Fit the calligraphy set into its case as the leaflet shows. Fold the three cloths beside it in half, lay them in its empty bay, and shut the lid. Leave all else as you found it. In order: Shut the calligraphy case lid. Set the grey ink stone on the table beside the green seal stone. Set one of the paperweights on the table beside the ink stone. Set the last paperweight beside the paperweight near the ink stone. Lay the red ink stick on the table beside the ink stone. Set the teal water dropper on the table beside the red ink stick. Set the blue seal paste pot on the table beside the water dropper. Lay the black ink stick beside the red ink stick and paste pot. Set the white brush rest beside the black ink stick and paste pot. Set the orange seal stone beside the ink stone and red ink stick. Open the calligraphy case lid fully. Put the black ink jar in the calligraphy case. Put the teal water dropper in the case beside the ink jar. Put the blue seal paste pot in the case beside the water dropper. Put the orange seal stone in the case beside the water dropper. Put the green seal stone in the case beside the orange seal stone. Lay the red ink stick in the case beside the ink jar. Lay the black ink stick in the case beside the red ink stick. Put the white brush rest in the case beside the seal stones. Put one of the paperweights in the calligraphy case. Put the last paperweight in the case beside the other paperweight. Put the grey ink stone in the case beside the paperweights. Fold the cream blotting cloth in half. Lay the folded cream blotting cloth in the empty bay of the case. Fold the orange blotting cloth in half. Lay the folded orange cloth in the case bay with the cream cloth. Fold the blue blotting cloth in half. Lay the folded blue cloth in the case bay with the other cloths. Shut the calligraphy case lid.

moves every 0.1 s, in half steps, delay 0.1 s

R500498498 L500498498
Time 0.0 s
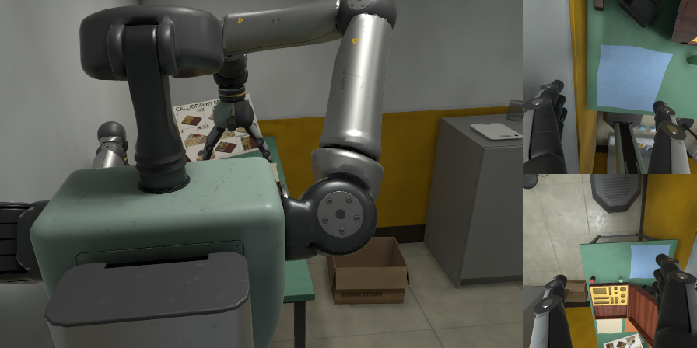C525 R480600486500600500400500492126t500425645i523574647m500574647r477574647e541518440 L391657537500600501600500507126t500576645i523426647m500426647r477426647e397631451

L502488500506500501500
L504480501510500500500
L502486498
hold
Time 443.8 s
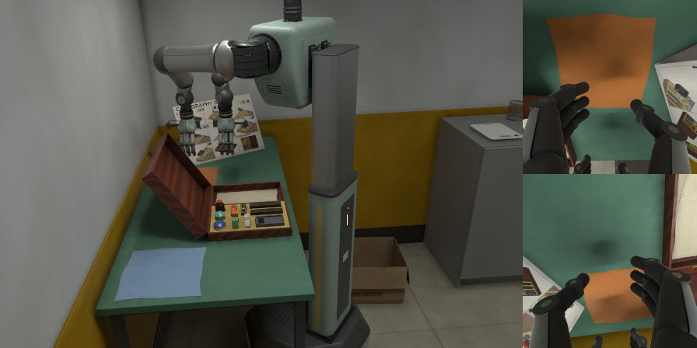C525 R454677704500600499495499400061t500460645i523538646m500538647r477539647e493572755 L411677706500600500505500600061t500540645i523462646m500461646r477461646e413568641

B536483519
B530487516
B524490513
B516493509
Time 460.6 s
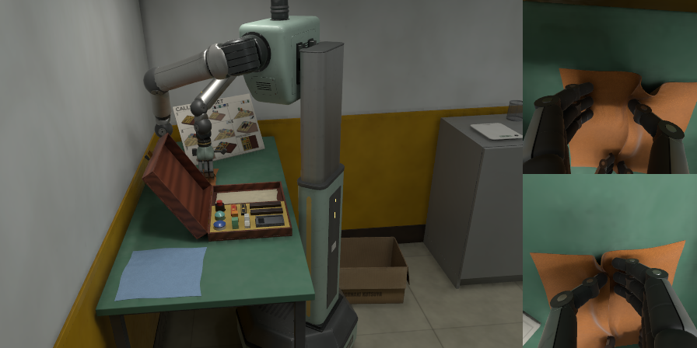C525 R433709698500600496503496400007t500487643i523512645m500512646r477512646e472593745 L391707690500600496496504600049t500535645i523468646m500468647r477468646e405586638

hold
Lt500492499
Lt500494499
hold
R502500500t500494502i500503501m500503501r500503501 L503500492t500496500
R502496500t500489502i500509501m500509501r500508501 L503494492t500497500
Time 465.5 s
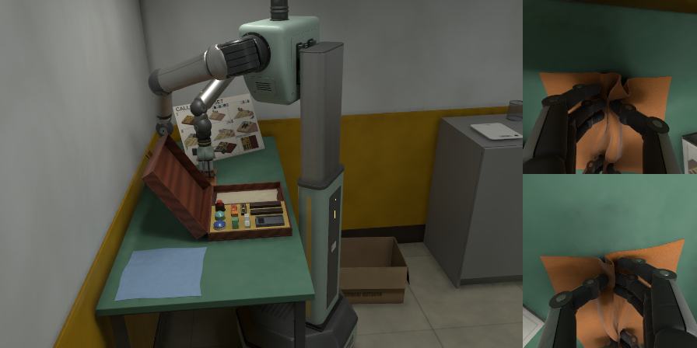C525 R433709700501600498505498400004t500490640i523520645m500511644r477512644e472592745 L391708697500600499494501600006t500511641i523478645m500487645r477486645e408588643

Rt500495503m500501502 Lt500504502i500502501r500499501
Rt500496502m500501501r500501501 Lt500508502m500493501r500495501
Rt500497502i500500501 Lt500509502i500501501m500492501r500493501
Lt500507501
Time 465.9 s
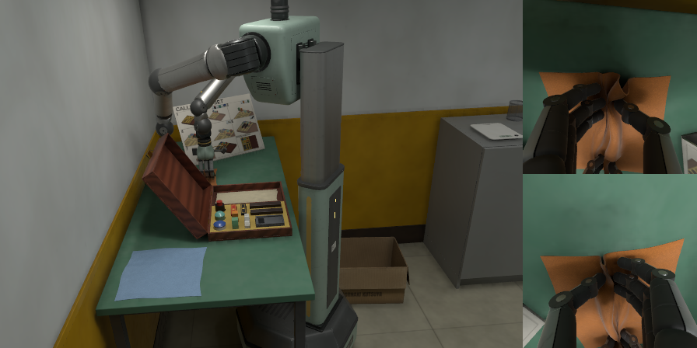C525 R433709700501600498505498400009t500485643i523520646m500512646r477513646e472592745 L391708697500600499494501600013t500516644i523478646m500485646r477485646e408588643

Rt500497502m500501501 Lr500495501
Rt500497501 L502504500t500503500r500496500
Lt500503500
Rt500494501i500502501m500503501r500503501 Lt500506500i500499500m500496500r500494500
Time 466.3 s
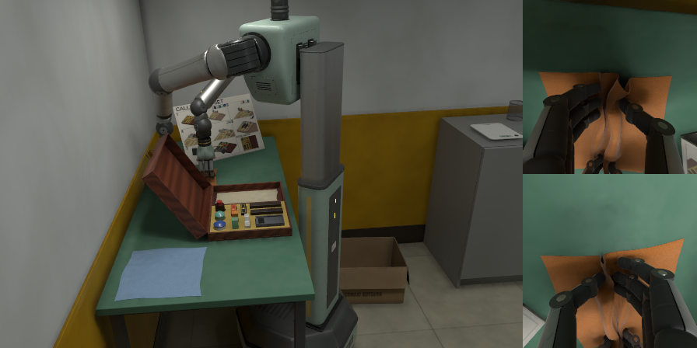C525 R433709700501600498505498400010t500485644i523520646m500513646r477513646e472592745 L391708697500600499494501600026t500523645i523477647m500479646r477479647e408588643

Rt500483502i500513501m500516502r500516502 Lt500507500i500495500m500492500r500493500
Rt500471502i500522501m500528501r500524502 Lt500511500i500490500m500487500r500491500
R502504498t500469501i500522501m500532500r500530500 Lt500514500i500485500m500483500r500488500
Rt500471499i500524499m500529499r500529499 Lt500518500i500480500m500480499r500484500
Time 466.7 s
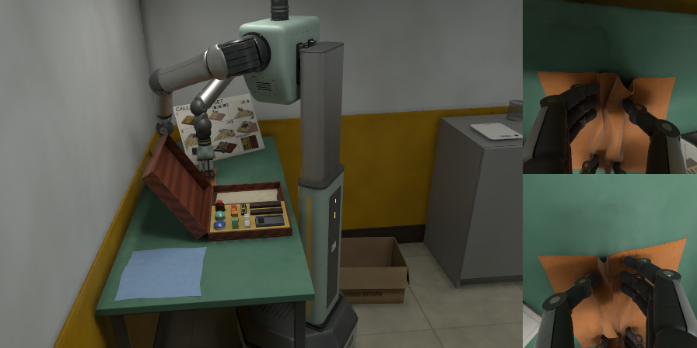C525 R432708701500600498505498400039t500471645i523532647m500527647r477527647e472592745 L391708698500600499495501600040t500529644i523474646m500472646r477472646e408588643

Rt500474498i500520498m500524497r500524497 Lt500521500i500477500m500479499r500481500
Rt500480498i500517498m500521498r500518498 Lt500522499i500476499m500479498r500479499
Ri500508499m500516498r500513498 Lt500522498i500475498m500490500r500478498
Ri500498501m500510499 Lt500518498i500478498m500498501r500481498
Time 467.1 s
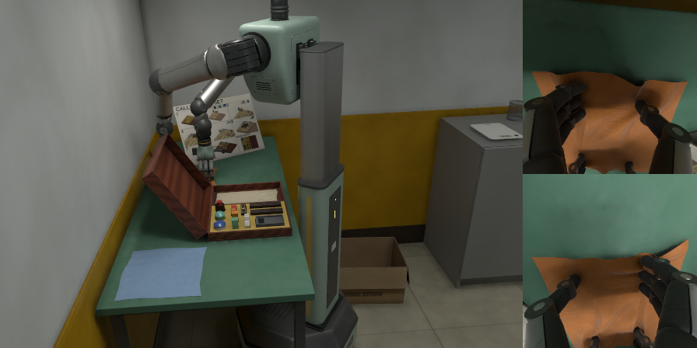C525 R432709701500600498505498400090t500446644i523554645m500554645r477554645e472592745 L391708698500600499495501600084t500550644i523452646m500448645r477452646e408588643

Rt500501501i500497502m500501501r500499501 Lt500514498m500503502r500493500
Rt500510501i500495501m500492502r500493502 Li500499500m500503501r500499500
Rt500518501i500493501m500487502r500489502 Lt500493501i500505502m500503501r500503501
Rt500525499i500488500m500485501r500487501 Lt500485501i500510502m500505500r500506501
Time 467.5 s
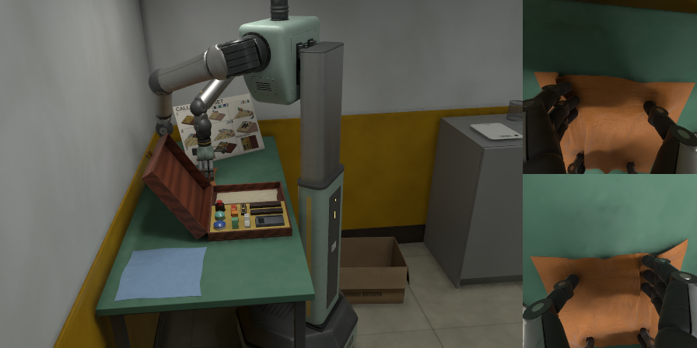C525 R432709701500600499505499400088t500447644i523552646m500552646r477552646e472592745 L391708697500600499495501600094t500559643i523439645m500447646r477444645e408588643

Rt500528498i500486500m500486500r500487500 Lt500478501i500512502m500509500r500509501
Rm500491500 Lt500473499i500514501m500513500r500512501
Rt500513499i500494500r500495500 Lt500475499i500513501m500511501r500511501
Rt500509499i500490500m500491500r500491500 Lt500484499i500508501m500505501r500506501
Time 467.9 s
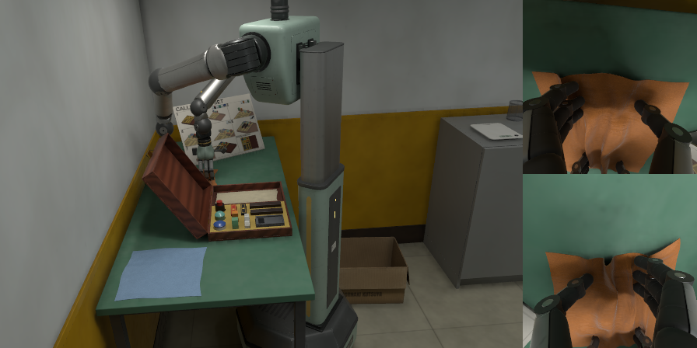C525 R433709700500600499505499400054t500469643i523542646m500541646r477542646e472592745 L391708698500600500495500600068t500542644i523448646m500457646r477453647e408588643

Rt500504500i500491500r500492500 L503504496t500494500r500503500
Rt500501501 Lt500494499i500511499m500507499r500508499
Ri500493500m500495500r500495500 Lt500512501i500507500m500497500r500501500
R503504505t500499501m500495500r500496500 L502504500t500516501i500504500m500491500r500496500
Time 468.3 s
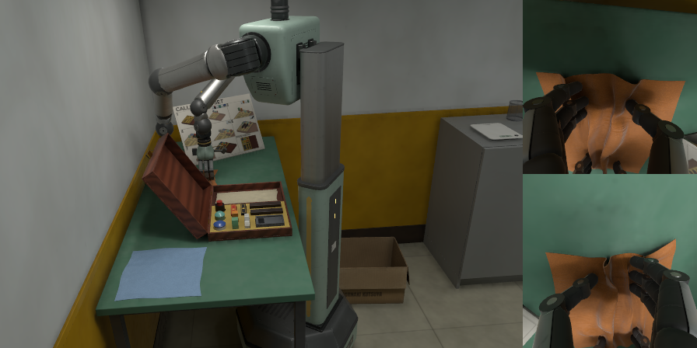C525 R433709700500600498505498400045t500473644i523537647m500536647r477536647e472592745 L391708697500600498494502600053t500532644i523453646m500461646r477459647e408588643

Rt500498501 Lt500522501i500498500m500486500r500490500
Lt500521499i500497500m500485499r500489499
R504504503 Lt500519499i500497500m500488499r500490499
L502504498t500514498i500497500m500492499
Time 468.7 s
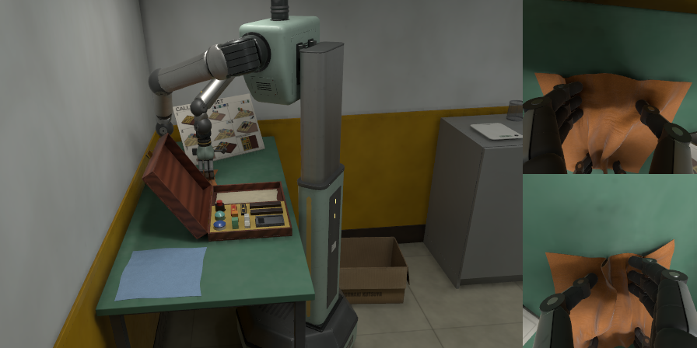C525 R433709700500600498505498400044t500473644i523535647m500534647r477534647e472592745 L391708697500600499494501600085t500551645i523452646m500448646r477450646e408588643

Lt500509499m500501500r500500501
Rt500498501 Lt500504500i500497501m500504501r500503501
Ri500497500m500498500 Lt500502501m500504501
R504504503 L503504496t500499501r500503500
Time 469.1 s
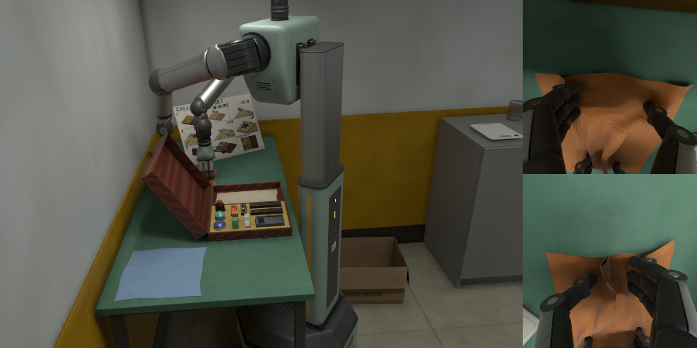C525 R433709700500600498505498400044t500472644i523535647m500534647r477534647e472592745 L391708697500600499495501600094t500560644i523452646m500448646r477448647e408588643

L501504494t500497501i500496501m500502500
Lt500496501r500502500
Rm500498500 Lt500494500i500495500
Lt500494500i500494500
Lt500493500
R502506502 Lt500494500i500494500
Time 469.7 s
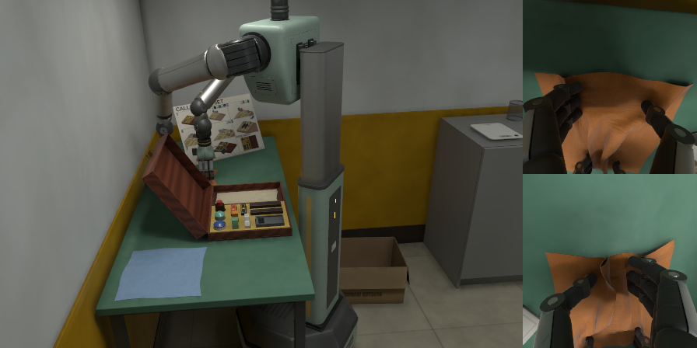C525 R433709699500600498505498400044t500472644i523535647m500534647r477534647e471592745 L391708697500600499495501600089t500556645i523452647m500450647r477450647e408588643

Lt500494500
Li500493500
hold
Li500492500
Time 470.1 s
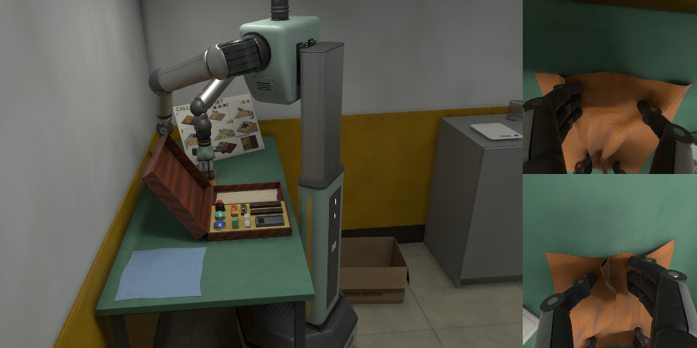C525 R433709699500600498505498400044t500472644i523535647m500534647r477534647e471592744 L391708697500600499495501600083t500550645i523452647m500450647r477450647e408588643

R504502503i500497500 L501502492
R504496503t500497500m500497500r500498500 L501496492t500499500
R502488502t500496500i500497500r500497500 L501488494t500500501i500492500
R502480498i500497500 L502478498t500501500i500498500
R503472496 L502472498t500502500i500504500
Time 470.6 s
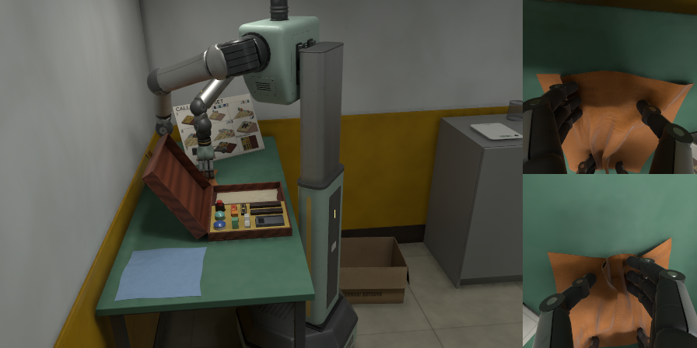C525 R433708700501600498505498400044t500470645i523532647m500532647r477532647e471592745 L390707696500600499495501600082t500549645i523445647m500450647r477450647e407587642

R502470498i500499500 L504470499i500505500
R502468500 L504468499
R502468500 L502468498i500502500
R502474500 L500474500
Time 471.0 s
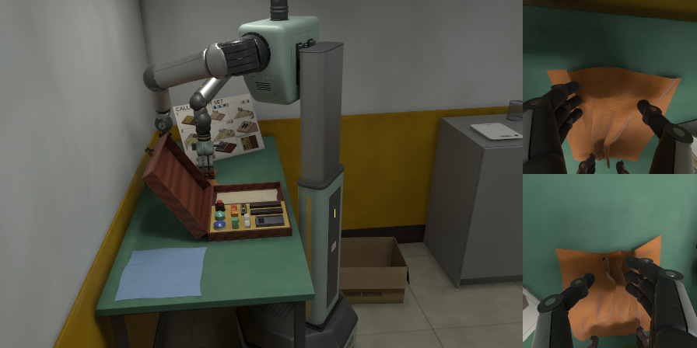C525 R433701700500600498505498400045t500468645i523531647m500531647r477531647e471587748 L391700696500600499495501600084t500551645i523449647m500450647r477450647e404581639

R502482500 L502480500i500501500
R502490498 L502488498
R502494498
hold
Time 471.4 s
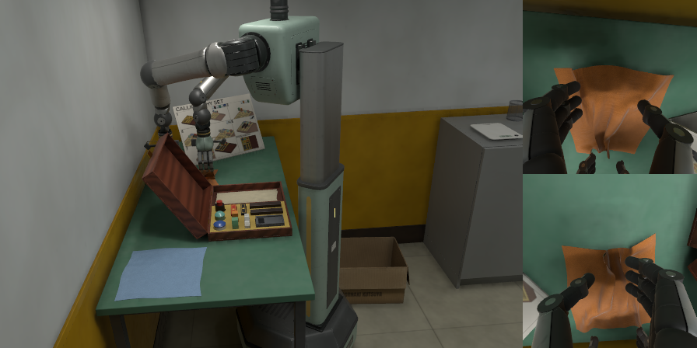C525 R433697700500600498505498400045t500468645i523531647m500531647r477531647e471586749 L391696696500600499495501600084t500551645i523449647m500450647r477450647e403580638

L502498500
hold
hold
R503506505
R505512509498500502500
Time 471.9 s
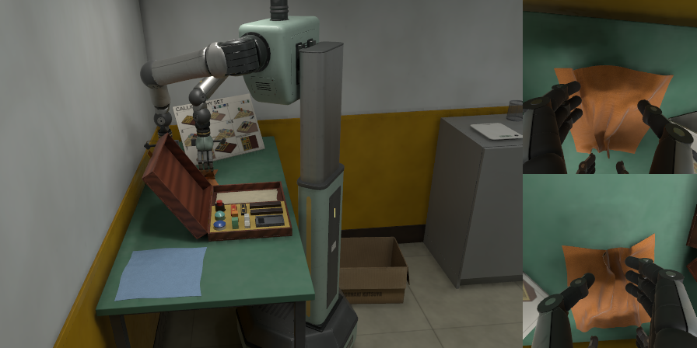C525 R433697700500600498505498400045t500468645i523531647m500531647r477531647e471586749 L391696696500600499495501600084t500551645i523449647m500450647r477450647e403580638

R506520513496500501500
R505524517494500501500
R505524519
R505524517496500499500
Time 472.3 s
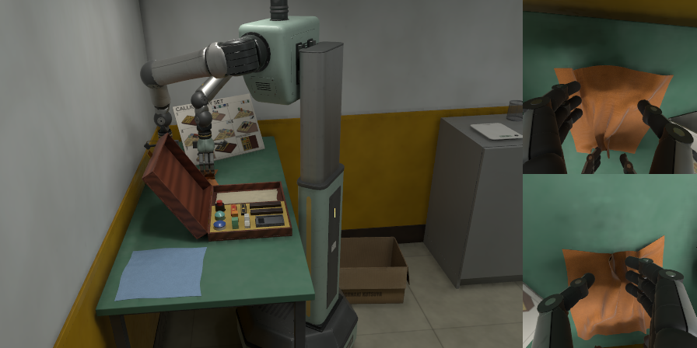C525 R433702703500600495505495400045t500468645i523531647m500531647r477531647e474588751 L391696696500600499495501600084t500551645i523449647m500450647r477450647e403580638

R504524511496500499500
R503524507e503510496
R502518502e499506494
R502510498e499506494
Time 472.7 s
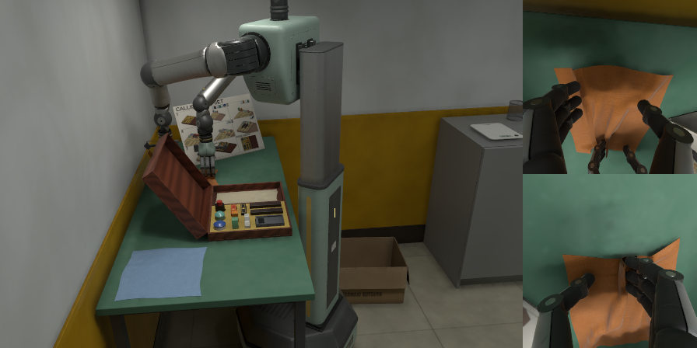C525 R434708705500600493505493400045t500468645i523531647m500531647r477531647e475591752 L391696696500600499495501600084t500551645i523449647m500450647r477450647e403580638

R502504498e501504496
Re502506498
Rt500499501
hold
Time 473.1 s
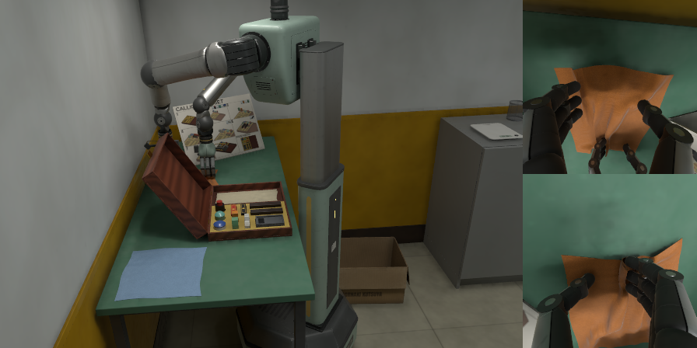C525 R434708705500600494505494400045t500468644i523531647m500531647r477531647e475591751 L391697696500600499495501600084t500551645i523449647m500450647r477450647e404580639

hold
R504504503
R503504507
R504504513
R503504517t500497501
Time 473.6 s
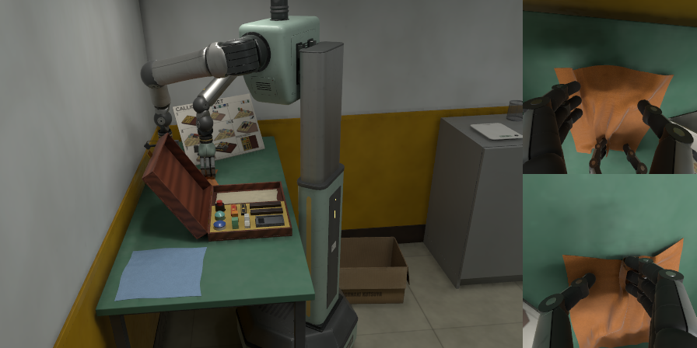C525 R434708706500600494505494400043t500470644i523531647m500531647r477531647e475591751 L391696696500600499495501600084t500551645i523449647m500450647r477450647e403580639

R503502521
R504502523t500493502
R505502521t500492502
R504502523t500491502
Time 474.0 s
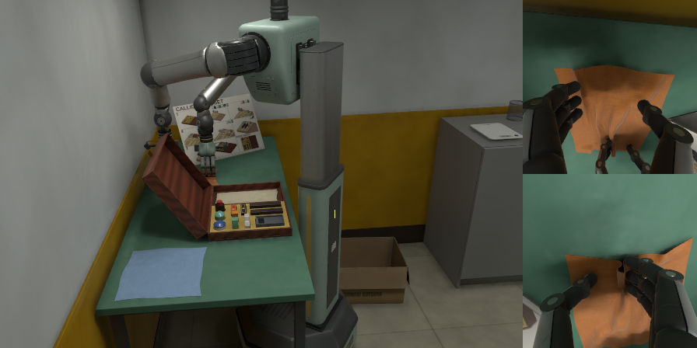C525 R434708710500600493505493400041t500472644i523531647m500531647r477531647e477591754 L391696696500600499495501600084t500551645i523449647m500450647r477450647e403580639

R504504523t500490502
R504504525r500499500
R504504525t500489502
R502504525t500488502
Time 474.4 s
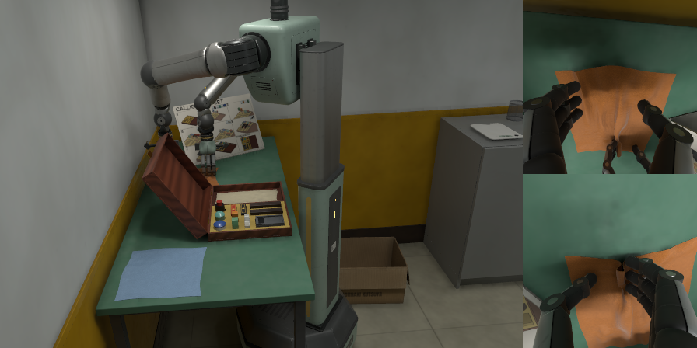C525 R434708713500600493505493400042t500472645i523531647m500531647r477531647e478590755 L391696696500600499495501600084t500551645i523449647m500450647r477450647e403580639

R502504525
R504504523t500487501e503494507
R505504519t500487501
R503504517
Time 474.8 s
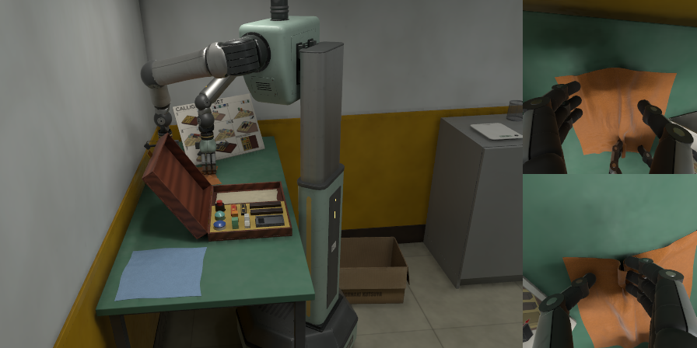C525 R434708717500600493505493400045t500468645i523531647m500531647r477531647e479589757 L391696696500600499495501600084t500551645i523449647m500450647r477450647e403580639

R504504513t500489501
Rr500499500
hold
hold
R504502503500500500500 L502502502500498500500t500497500i500503500m500504500r500503500
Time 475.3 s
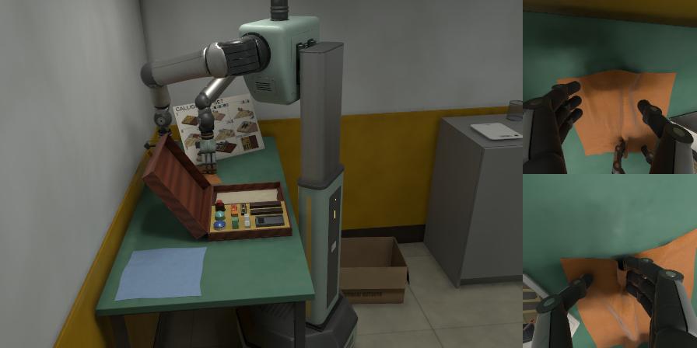C525 R434708718500600494505494400047t500466645i523531647m500531647r477530647e479589758 L391696696500600499495501600084t500551645i523449647m500450647r477450647e403580639

R504498499502498500500t500499501i500498500m500498500r500498500 L503506505500496500500t500493500i500506500m500507500r500507500
R503494494504496501500t500506499i500497499m500496499r500497499 L505512509500494500500t500490500i500509500m500510500r500510500
R502492488504494501500t500510498i500496499m500496499r500496499 L504514511500492500500i500505500m500505500r500505500
R501492484504492501500t500509498i500496499m500496499 L505516509500492500500i500505500m500505500r500505500
